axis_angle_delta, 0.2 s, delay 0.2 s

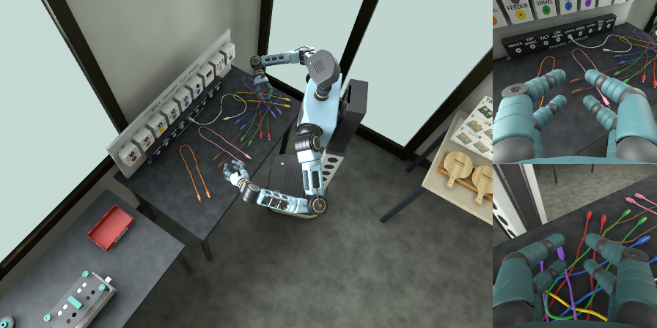R 329 -213 99, -46 80 -39, 87 50 0, 23, tips 19 -19 131, 19 20 131, -19 19 131, -19 -19 131. L 402 358 255, 58 -69 -42, -76 -64 0, 22, tips 19 19 131, 19 -19 131, -19 -19 131, -19 19 131. Base. Camera 211 1068 1731, 7 -45 -89, -98 -21 3

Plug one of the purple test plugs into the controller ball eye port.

right position: -2.8 0.5 -2.4; rotation: 0.23 0.20 0.95 16.5; gripper: 2.3; index: 0.0 0.0 0.0; middle: 0.0 0.1 0.0; ring: 0.0 0.0 0.0
left position: 0.0 0.0 0.0; rotation: -0.97 0.19 -0.13 0.1; gripper: 2.2; index: 0.0 0.0 0.0; middle: 0.0 0.0 0.0; ring: 0.0 0.0 0.0
base: 0.0 0.0 0.0
